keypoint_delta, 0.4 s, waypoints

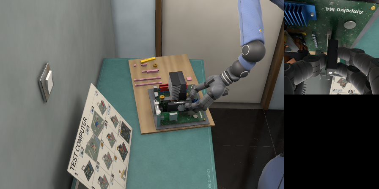R 180 1052 1109, -77 64 -10, 15 2 -99, 11, tips 0 -17 176, 15 17 178, -15 16 178. Base. Camera 1939, -2 67 74, 100 3 0

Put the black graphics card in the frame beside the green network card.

R500506498501500493498499514t500534480i500470486m500471485 B500500500
